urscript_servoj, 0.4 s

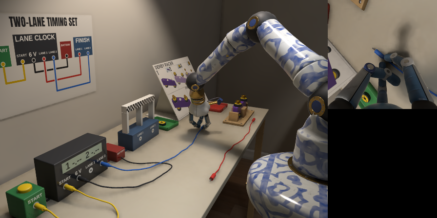R joints 47 55 23 86 111 -44 105, 517 -401 27, 2 -49 -87, -5 87 -49, 21, tips 0 28 100, 12 7 146, -12 7 147. Torso joints 509. Base. Camera 130 744 475, 43 -85 -30, -89 -45 1
servoj([0.8149, 0.9574, 0.3950, 1.5081, 1.9307, -0.7678, 1.8312])
rq_move(217)
set_thumb([0.000, 0.028, 0.100])
set_index([0.012, 0.007, 0.146])
set_middle([-0.012, 0.007, 0.147])
set_torso([0.509])
set_base([0.000, 0.000, 0.0000])

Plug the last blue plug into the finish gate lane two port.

servoj([0.8152, 0.9873, 0.3846, 1.4837, 1.9174, -0.7528, 1.8277])
set_thumb([0.000, 0.028, 0.101])
set_index([0.012, 0.007, 0.147])
set_base([0.000, 0.000, -0.0001])
